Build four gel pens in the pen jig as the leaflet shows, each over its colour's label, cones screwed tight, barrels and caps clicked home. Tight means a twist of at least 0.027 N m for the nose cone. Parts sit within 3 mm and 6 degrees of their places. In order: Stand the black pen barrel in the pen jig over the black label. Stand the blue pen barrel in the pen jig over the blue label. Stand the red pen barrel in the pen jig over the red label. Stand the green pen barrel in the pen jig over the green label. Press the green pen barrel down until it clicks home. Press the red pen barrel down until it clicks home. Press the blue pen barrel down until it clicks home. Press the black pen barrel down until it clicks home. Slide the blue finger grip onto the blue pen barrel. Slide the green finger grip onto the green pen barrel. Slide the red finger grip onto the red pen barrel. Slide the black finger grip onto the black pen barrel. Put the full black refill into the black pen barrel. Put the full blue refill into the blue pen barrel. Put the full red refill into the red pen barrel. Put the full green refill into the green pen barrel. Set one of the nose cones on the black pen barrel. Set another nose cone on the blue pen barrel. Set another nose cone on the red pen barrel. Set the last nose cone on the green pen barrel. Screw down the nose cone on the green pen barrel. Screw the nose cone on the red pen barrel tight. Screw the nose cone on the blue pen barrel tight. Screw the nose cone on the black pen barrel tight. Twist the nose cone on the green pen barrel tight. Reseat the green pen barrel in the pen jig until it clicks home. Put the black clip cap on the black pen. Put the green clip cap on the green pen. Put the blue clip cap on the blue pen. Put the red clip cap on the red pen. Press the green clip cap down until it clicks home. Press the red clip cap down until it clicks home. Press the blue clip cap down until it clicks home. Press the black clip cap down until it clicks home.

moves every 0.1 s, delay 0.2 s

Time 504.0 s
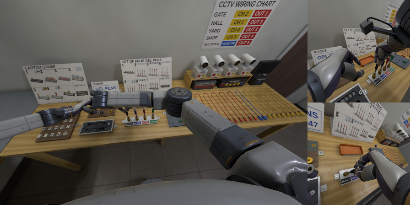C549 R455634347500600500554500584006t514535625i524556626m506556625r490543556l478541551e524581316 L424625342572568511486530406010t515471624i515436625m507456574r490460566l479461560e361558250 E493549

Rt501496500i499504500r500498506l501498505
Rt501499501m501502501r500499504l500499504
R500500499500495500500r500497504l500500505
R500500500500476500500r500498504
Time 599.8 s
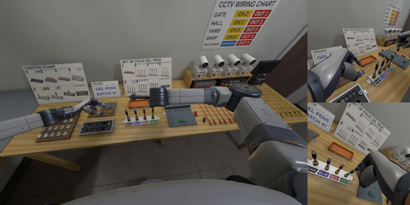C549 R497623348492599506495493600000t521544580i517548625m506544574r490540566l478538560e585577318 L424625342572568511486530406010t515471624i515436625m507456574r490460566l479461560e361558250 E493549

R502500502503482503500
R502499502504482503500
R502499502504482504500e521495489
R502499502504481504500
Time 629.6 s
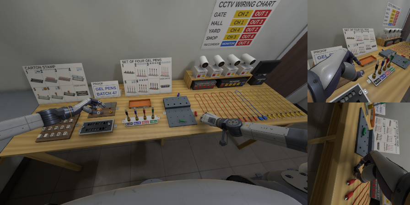C549 R592665346526579555410500543005t515533625i515562626m506543574r490540566l479539559e636570261 L424625342572568511486530406010t515471624i515436625m507456574r490460566l479461560e361558250 E493549

Rt500503499i501494498m500500499r500500498l500500499
Rm500500498r500500497l500500498
Rm500500497
Ri501496499r500501498
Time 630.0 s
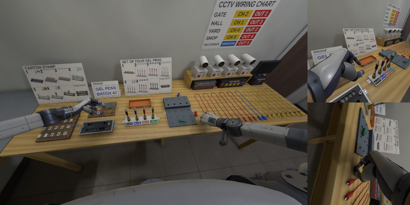C549 R592665346526579555410500543004t515533625i515560626m506544574r490540565l479539559e636570261 L424625342572568511486530406010t515471624i515436625m507456574r490460566l479461560e361558250 E493549

hold
hold
R497485501499500501500
R492470501498500502500
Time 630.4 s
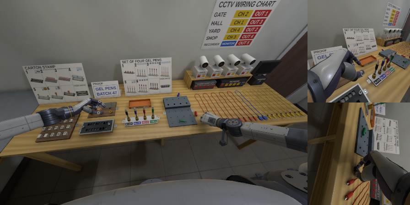C549 R592665346526579555410500543004t515533625i516560626m506544571r490541563l479539557e636570261 L424625342572568511486530406010t515471624i515436625m507456574r490460566l479461560e361558250 E493549

R482466502497500504500
R472474500494501505500
R464478501493501507500
R458477502491502508500e496493517
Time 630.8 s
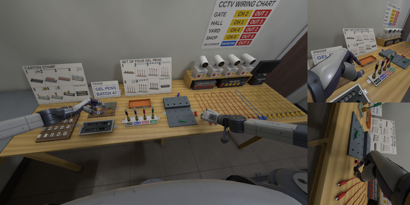C549 R587655346523582552410498543004t515533625i516560626m506544571r490541563l479539557e637564262 L424625342572568511486530406010t515471624i515436625m507456574r490460566l479461560e361558250 E493549

R454475502490502509500e494493522
R451472502490502509500e493492524
R452473501490502509500
R451472502490502510500t501504499m500500499l500500499
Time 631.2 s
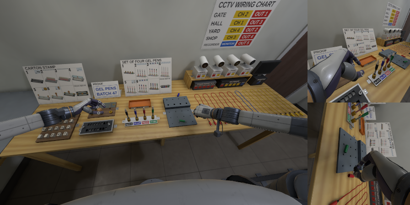C549 R569646347515590541412493546004t515533625i516560626m506544571r490541563l479539557e635562269 L424625342572568511486530406010t515471624i515436625m507456574r490460566l479461560e361558250 E493549

R452473502490502510500
R452473502490502509500
R452473502490502509500
R451472503490502509500
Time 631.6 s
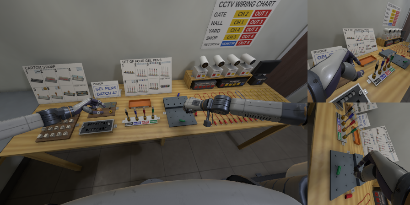C549 R551636347505595529414489549004t515533625i516560626m506544571r490541563l479540557e631560277 L424625342572568511486530406010t515471624i515436625m507456574r490460566l479461560e361558250 E493549

R451473503490503509500e480492532
R452474503490503509500e476491531
R452475502489502509500e474489531
R451478502489502509500
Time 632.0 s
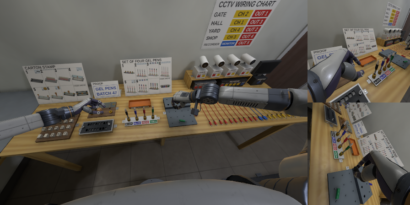C549 R529624347492599514418486555004t515533625i516560626m506544570r490541563l479540557e622556293 L424625342572568511486530406010t515471624i515436625m507456574r490460566l479461560e361558250 E493549

R451481503488503509500
R455489502487503510500
R458494503486503511500
R459498503485503512500
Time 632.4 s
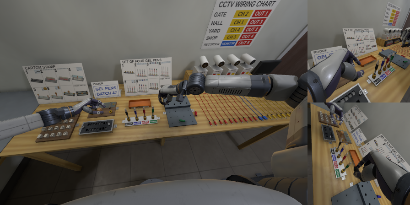C549 R511616348481598500421485559004t515533625i516560626m506544570r490541563l479540557e613554302 L424625342572568511486530406010t515471624i515436625m507456574r490460566l479461560e361558250 E493549

R458500503484503512500
R458501503484503511500e471512519
R458501503484503511500
R458501503484503510500
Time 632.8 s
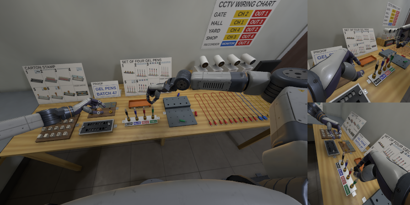C549 R493614348466592481426486566004t515533625i516560626m506544570r490541563l479540557e602558311 L424625342572568511486530406010t515471624i515436625m507456574r490460566l479461560e361558250 E493549

R458503502483503510500
R458502502484503510500
R459504502484503510500
R461505502485502510500
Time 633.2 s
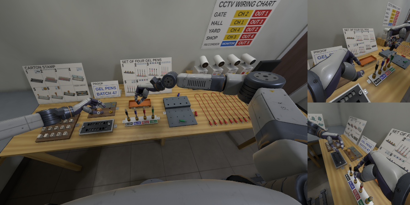C549 R475614348452579462430492571004t515533625i516560626m506544570r490541563l479540557e590566317 L424625342572568511486530406010t515471624i515436625m507456574r490460566l479461560e361558250 E493549

R467510502487502508500e471526503
R480516501492501504500
R493518501
R500512500
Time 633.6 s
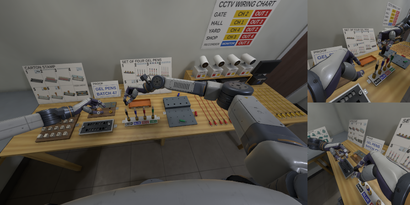C549 R458617349441561447433500574004t515533625i516560626m506544570r490541563l479540557e575579320 L424625342572568511486530406010t515471624i515436625m507456574r490460566l479461560e361558249 E493549

hold
hold
hold
hold
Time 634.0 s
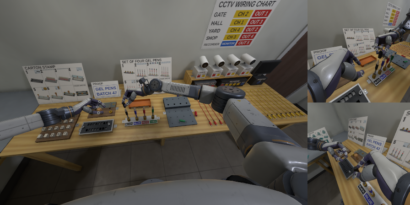C549 R457621349441561447433500574004t515533625i516560626m506544570r490541563l479540557e574582320 L424625342572568511486530406010t515471624i515436625m507456574r490460566l479461560e361558250 E493549

hold
hold
R500503499500500503500t501506498i500495498r500500499
R500505499499500506500m500500499l500500499
R500506499499500506500m500500498r500500498
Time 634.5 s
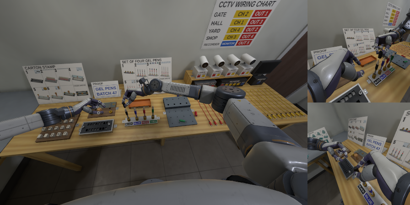C549 R457621349441561447433500574004t515533625i516560626m506544570r490541563l479540557e574581320 L424625342572568511486530406010t515471624i515436625m507456574r490460566l479461560e361558250 E493549

R501505500500500505500
R500509500
R500514500
R499516500
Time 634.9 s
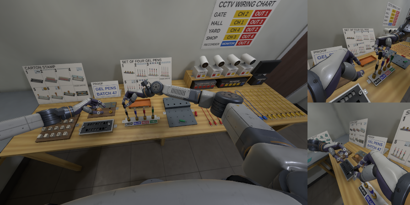C549 R457622348437556446433495574003t516534624i516560626m506544569r490541561l479540556e575588317 L424625342572568511486530406010t515471624i515436625m507456574r490460566l479461560e361558249 E493549

R500516500
R500512500
R500509500
R500505500
